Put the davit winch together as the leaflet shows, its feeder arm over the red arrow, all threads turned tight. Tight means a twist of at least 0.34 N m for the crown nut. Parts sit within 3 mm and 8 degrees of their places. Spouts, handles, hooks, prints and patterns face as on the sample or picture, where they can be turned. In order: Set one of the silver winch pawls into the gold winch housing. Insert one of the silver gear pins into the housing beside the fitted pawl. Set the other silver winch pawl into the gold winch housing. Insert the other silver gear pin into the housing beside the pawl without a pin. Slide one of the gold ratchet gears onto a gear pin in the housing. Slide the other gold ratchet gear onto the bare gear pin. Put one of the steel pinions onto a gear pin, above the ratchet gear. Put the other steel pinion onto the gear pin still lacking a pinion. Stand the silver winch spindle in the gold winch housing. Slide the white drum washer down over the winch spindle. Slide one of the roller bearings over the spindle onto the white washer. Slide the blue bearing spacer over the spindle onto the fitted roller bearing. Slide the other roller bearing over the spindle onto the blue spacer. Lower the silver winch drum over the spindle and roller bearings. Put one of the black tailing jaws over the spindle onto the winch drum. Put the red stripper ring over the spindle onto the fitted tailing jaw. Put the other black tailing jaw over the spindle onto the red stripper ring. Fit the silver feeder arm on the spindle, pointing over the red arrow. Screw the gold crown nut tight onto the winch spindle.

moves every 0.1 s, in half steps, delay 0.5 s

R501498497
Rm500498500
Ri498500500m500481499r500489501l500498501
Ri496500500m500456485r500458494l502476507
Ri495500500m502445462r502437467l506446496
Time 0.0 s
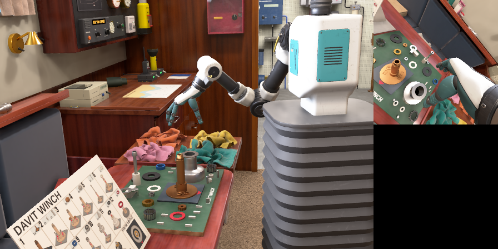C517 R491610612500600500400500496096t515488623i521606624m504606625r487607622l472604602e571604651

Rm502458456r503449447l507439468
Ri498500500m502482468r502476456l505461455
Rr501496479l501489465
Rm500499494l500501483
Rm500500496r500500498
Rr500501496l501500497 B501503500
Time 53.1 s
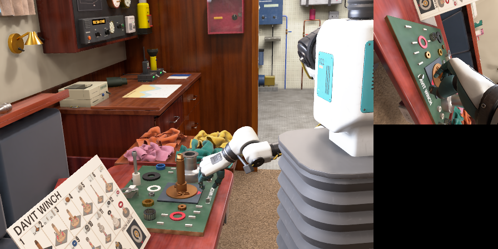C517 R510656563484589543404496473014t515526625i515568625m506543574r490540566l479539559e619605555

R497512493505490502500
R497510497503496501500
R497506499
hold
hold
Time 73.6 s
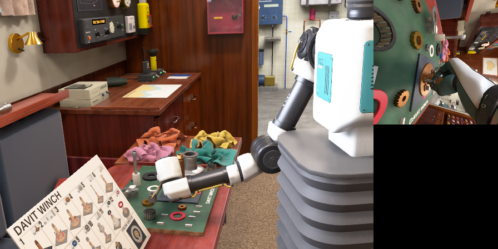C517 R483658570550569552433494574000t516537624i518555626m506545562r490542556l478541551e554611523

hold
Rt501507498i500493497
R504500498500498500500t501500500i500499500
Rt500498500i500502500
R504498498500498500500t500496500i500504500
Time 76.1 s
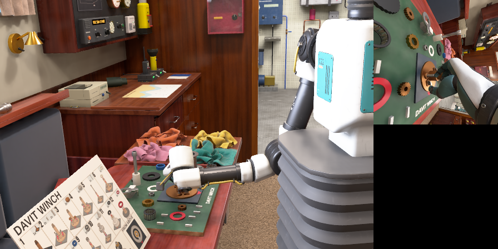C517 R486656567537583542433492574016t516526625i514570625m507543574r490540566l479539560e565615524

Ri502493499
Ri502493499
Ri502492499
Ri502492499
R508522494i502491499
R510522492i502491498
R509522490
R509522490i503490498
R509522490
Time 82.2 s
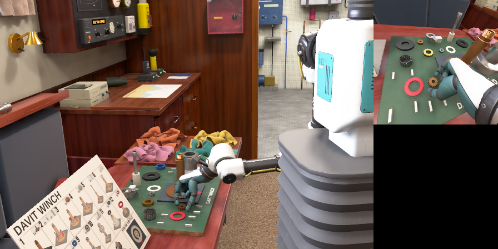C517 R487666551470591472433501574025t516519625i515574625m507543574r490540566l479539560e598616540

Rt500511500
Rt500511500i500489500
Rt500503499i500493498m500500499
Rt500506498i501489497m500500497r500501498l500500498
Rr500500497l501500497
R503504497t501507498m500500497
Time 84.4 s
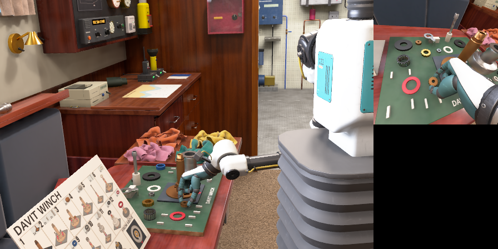C517 R492662555470591472434501575014t515527624i515568626m507544566r490541559l478541553e604613547

R462486581503512501500t501507498m500500499r500500499l501501499
R456500560503508501500t500505499i500494499
R462510538502506499500m499500500l501500500
R475512519t501506498i501493498
R488510507t501506499i501494499m500500501
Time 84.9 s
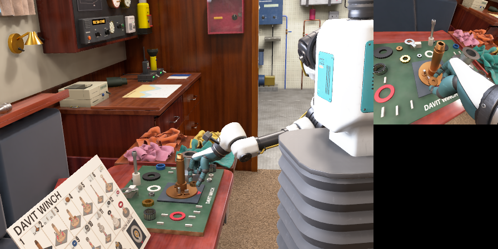C517 R497652576467591474440500580014t515527624i515568626m507544567r490541560l478540555e607595577

R496506502i501495499r500500501
R499500498
Rt501505499
hold
hold
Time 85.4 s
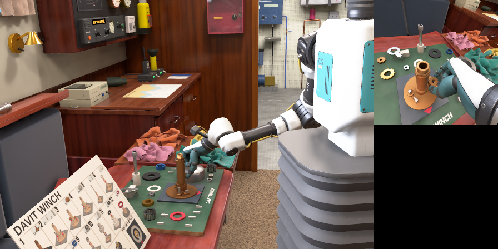C517 R489653588466591477444500583014t515527624i515567626m506544567r490541559l479540554e599597577

hold
hold
hold
R497498499498500501500
R498500501494500500500
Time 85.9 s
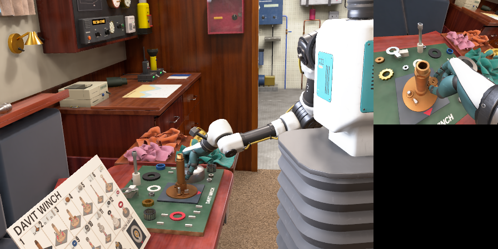C517 R489654588466591477444500583014t515527624i515568626m507544567r490541560l479540554e599597576

R498502501
R500506500497500499500
R499508498
R499510498
R499514498
R499520498
R499518498
R499512498
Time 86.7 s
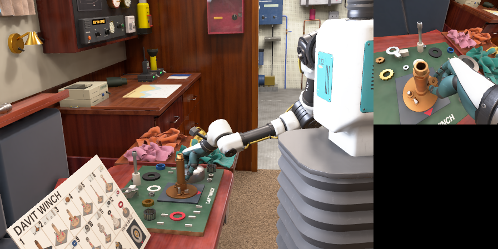C517 R488655589466590474444502583014t515527624i515568626m507544567r490541560l479540554e599597576

R499506498
hold
hold
R499498498500498500500t500504499i500496499
Rt500501500i500499500
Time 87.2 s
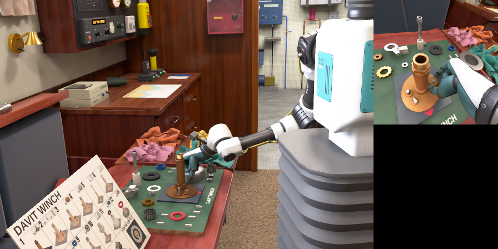C517 R488660589466590474444502583014t515527624i515568626m507544567r490541560l479540554e598600573

R499498498500498500500t500499500i500501500
Rt500497500i500503500
Rt500495500i500505500
R500496500t500492500i500507500m500500502r500500502l500500502
R505490502500502500500t500495500i500504500m500499505
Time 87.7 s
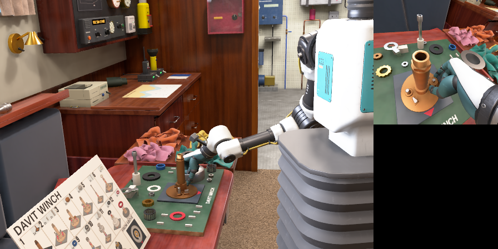C517 R488661588466590474443502582015t515527624i515568626m507544568r490541560l479540554e598600573

R509482505m500499505r500500503
R515478505501502497500m500500504l500500502
R520480500501500497500r500500502
R531488487503496497500r500500502l500500502
R542496472504492494500
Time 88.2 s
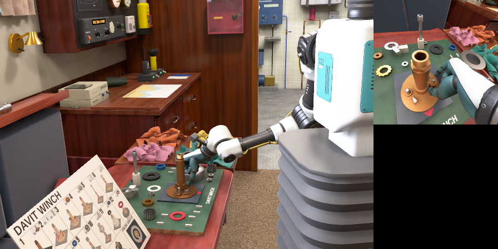C517 R489660589466590474443502582025t515519625i515575626m507544570r490541562l479540556e598600574

R549494451505488491500r500499501
R549484436509484490500r500499501l500499501
R534468425512480486500
R513452423514478486500
R490442424515476485500
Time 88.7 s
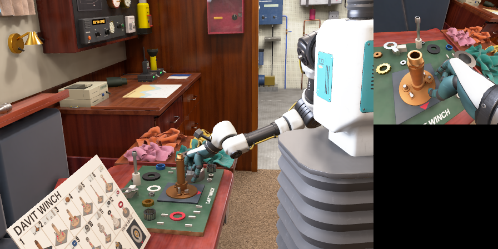C517 R495657587469592475442503581026t515519625i515575626m507544574r490541565l478540558e604594579

R474440428515474485500
R460440436517474484500
R455442443519472483500
R450446447520472485500
R445448451521472487500
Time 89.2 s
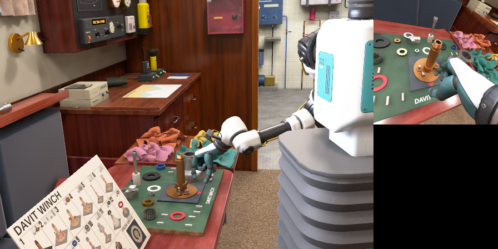C517 R503649571482597481429501571026t515519625i515575626m507544574r490540566l478539559e609597574

R442452455521472487500
R439456458521472489500
R434460461523472488500
R433464465524474490500
R428468467523472493500
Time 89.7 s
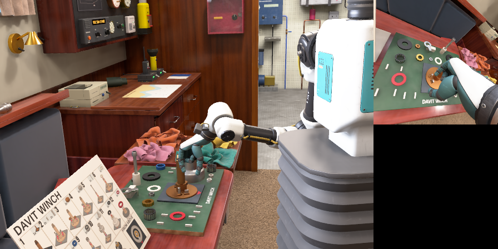C517 R492635557498600494415501553026t515519625i515575626m507544574r490540566l478539559e590613551

R426476473524472494500
R422486479524472494500
R421498483524474496500
R421512492523474499500
R422526500523474499500
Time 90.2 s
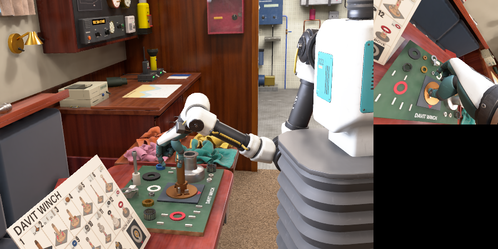C517 R476626549506599514405502532026t515519625i515575626m507544574r490540566l478539559e565615529

R428542510524474501500
R435556516522474502500
R446570522520476502500
R453578528521478504500
R462586533519478505500
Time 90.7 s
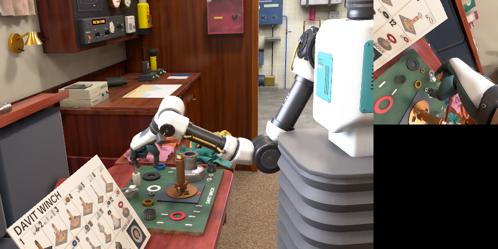C517 R455627547505593535400502509026t515519625i515575626m507544574r490540566l478539559e550609521

R470588536517480504500
R480582534512484504500
R486570528509490505500
R493550520504494505500
R498532512
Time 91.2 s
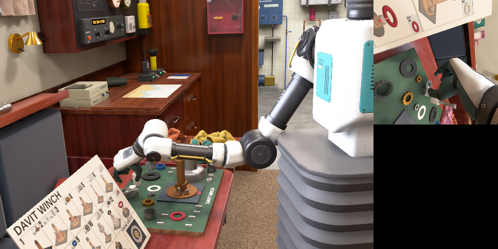C517 R441645553495585552401501488026t515519625i515575626m507544574r490540566l478539559e545607523

R502514504501498502500
hold
hold
hold
hold
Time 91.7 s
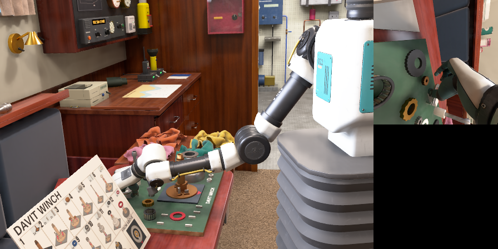C517 R436661560489581557402500480026t515519625i515575626m507544574r490540566l478539559e542605527

hold
R504494498
hold
hold
R502496499
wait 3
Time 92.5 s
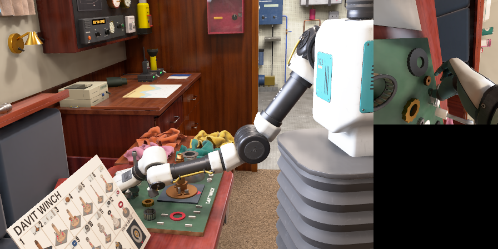C517 R437661560488581557402500480026t515519625i515575626m507544574r490540566l478539559e542605527

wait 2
R501504497
R500514496
R500522496
R501520497
R501512497
R502502499502500499500
hold
R502498499
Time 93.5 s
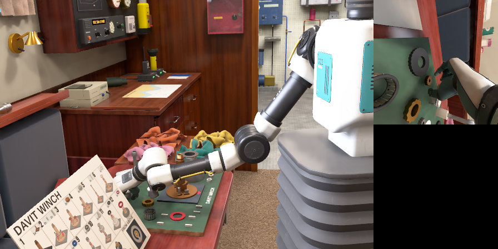C517 R436664560488581557402500480026t515519625i515575626m507544574r490540566l478539559e541604527

Ri500500499
Rt500512500i500487500
hold
Rt501509500i501491500
Rt501506499i501494498r500500499
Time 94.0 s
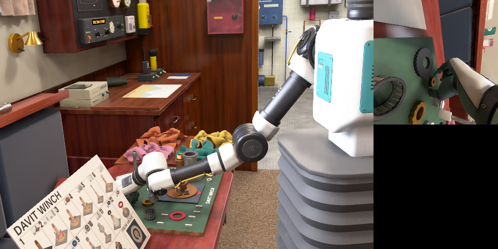C517 R436666560488581558402501480025t515519625i515574626m507544574r490540566l478539559e540603527

Rt501508498i502491497m500500497r500500497l501500497
hold
Rt501509498i501490498m500500497r500500497
Rm500500497r500500497l501501498
Rm500500497l501501498
Rm500500497r500500497l500500498
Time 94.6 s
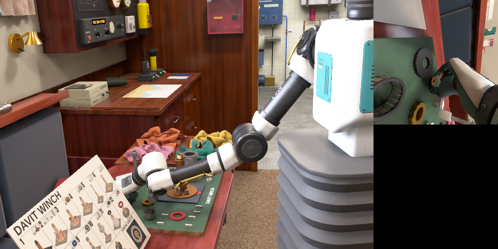C517 R436666560488581558402501480013t515527625i515567626m507544574r490540565l478539559e540603527

Rm500500497l500500498
hold
R504490498m500500497r499501498l500501498
R504480498
R509468501498504501500t501508498i501492498l500501499
R520464502500508500500t501506499i501494499m499500501r500501500
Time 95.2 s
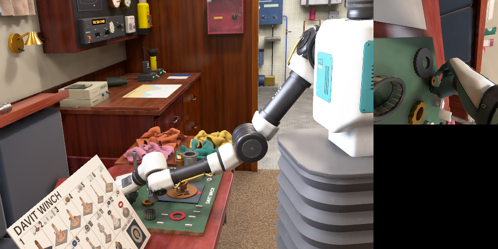C517 R436666560488581558402501480013t515528625i515567626m507544567r491540560l479540554e540603527

R537460506500518500500m499500502r500501501l500500501
R551458509500526500500m500500503r500501502l500500502
R559460512500532500500r500500502
R564466512502536499500t500507498i501492498r500500501
R562470513502540499500t500508498
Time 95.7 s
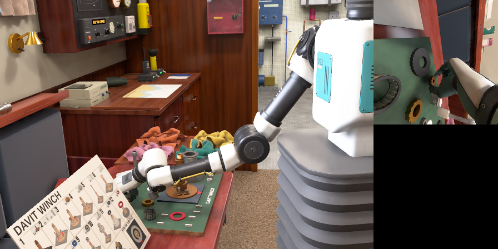C517 R438662560490581558402501482013t515527625i515567626m507544564r490541558l478541552e543605527

R560476514502540499500t500509498i501491498m500500499r500500499l501500499
R558480515502540499500m500500498r500501498
R560484514502540499500l500500498
R562484513502540499500t501509498
R566488513500540500500r500500499
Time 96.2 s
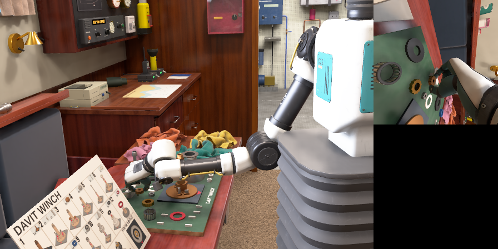C517 R453654563506581558400501509013t515527625i515567626m507544567r490541560l478541554e553611526

R569492515500538500500
R570500516502536499500
R562506513502528499500
R550512511501520497500
R533514506
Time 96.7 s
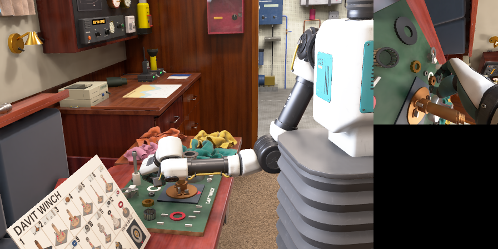C517 R469650567525581553409501542013t515528625i515567626m507544565r490542558l478541552e558613525

R516512502500504500500
R506506500500502500500
hold
hold
R499496498
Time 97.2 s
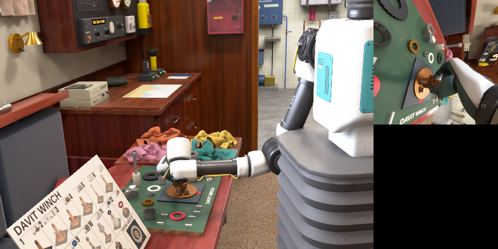C517 R483653570537580547421501561013t515528625i515567626m507544565r490542558l478541552e564615527

hold
hold
hold
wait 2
R502498499499500503500
R504498498497500503500
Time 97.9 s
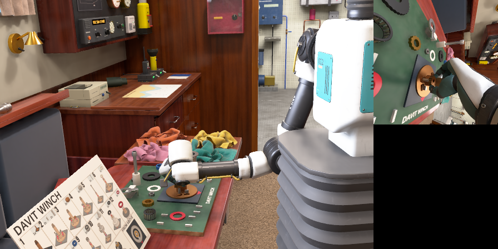C517 R483654570537580546421501562013t515528625i515567626m507544565r490542558l478541552e564615527

R504500498495500504500
R502502499497500503500
R502506499t501507498i501493498
R502508499t501506499i501494499m500500501r500500501l501500501
R501508497t500506499m500500502r500500502l501500502
R502510499
R502514499t500507498i501493498
R502516499
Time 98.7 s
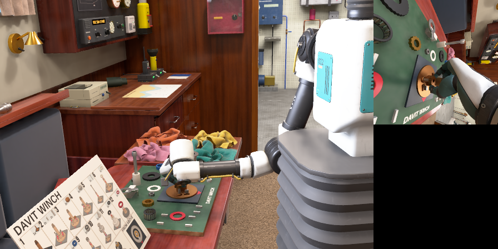C517 R484655570535582544421501561013t515528625i515567626m507544565r490542558l478541552e565615528

R502516499t501508498i501492498
R500510500t501507499i501493499
R500504500
hold
hold
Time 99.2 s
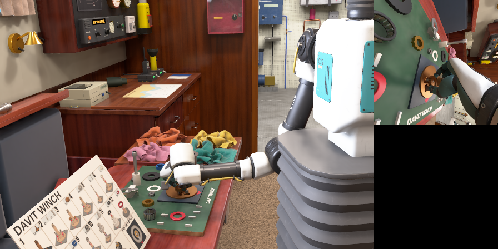C517 R484659570535582545421500561013t515528624i515567626m507544567r490542560l479541554e565615527

R502498499498498501500t501505499i500495499
R502498499498496501500t500502500i500498500
Rt500499500i500501500
Rt500497500i500503500
Rt500495500i500505500
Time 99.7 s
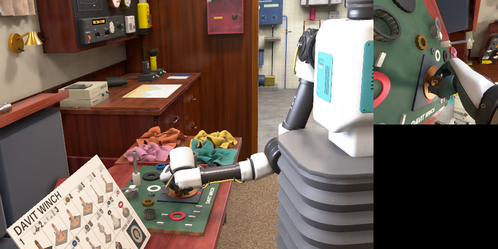C517 R483661570535582545421500562013t515527625i515567626m507544567r490542560l479541554e565615527

R502496499t500492499i500508499m500500502r500499503l500499502
R498490494500502500500t500494499i500505499m499500505r500499504l499500503
R493484488t500497499i500502499m499500506r500499504l499500505
R486478482t501500500i500499500r500499503l500500504
R482476482500498500500m500500502r500500502l500500502
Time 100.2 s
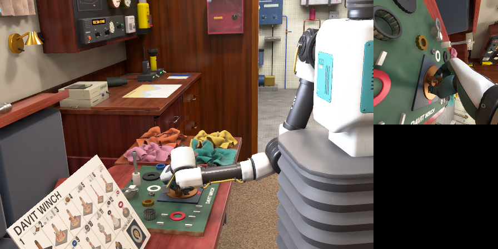C517 R483661570534583545420500560016t514525625i515569626m507544567r490542560l479541554e566615528

R477478486500490500500m500500501r500500502l501499501
R472482494500482500500m500500501r500500501
R468486502500472500500
R466488508501464502500
R468492511503460501500
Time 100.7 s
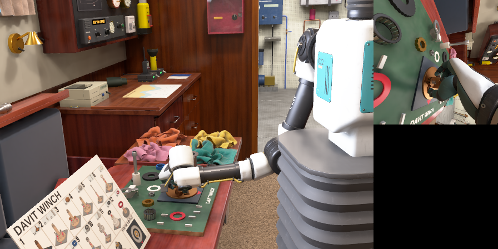C517 R482658568535582545420500561025t515519624i515575625m506544573r490540564l478540559e563615526

R470494512502460499500
R473496513502460499500
R473498513500458500500
R474502515501458502500
R472502516501458502500
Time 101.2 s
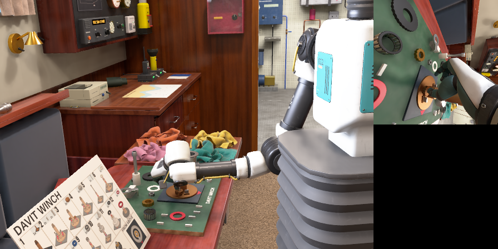C517 R473655568524582551409500542024t515520624i515574625m506543574r490540566l479539560e563615528

R472506516503460501500
R473510518503464501500
R476516516500470500500
R479518513500476500500
R487516505500484500500
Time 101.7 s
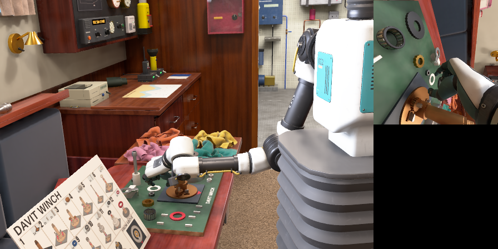C517 R465655573505581558400500508024t515520624i515574625m506544574r490540566l479539559e566614536

R496516500
R499508498
hold
hold
hold
